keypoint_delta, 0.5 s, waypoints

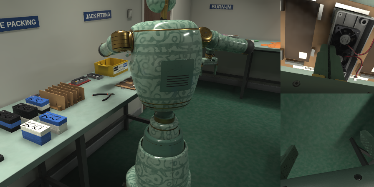R 518 542 1703, 0 100 0, -96 0 -27, 110. L -15 548 1730, 1 100 0, 49 0 87, 1. Base. Camera 607, 0 38 92, 100 0 0

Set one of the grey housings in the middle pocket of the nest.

R500500499500500501500500501 L504524504498499497503499505 B500500500
